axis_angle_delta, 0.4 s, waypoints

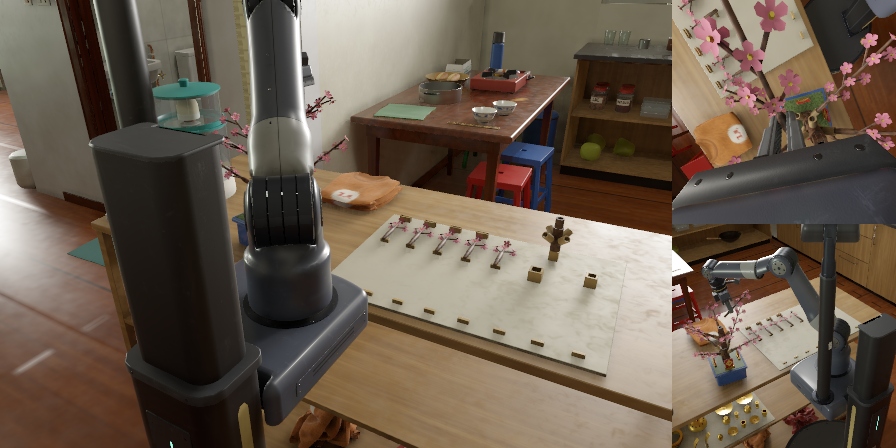R 491 271 1103, -4 -23 -97, -98 18 0, 10. Base. Camera -543 -474 1449, 76 48 -44, 52 -85 -3

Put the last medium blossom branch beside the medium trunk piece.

position: -2.8 -0.2 -2.8; rotation: -0.92 0.38 -0.06 0.5; gripper: 0.0
base: 0.0 0.0 0.0
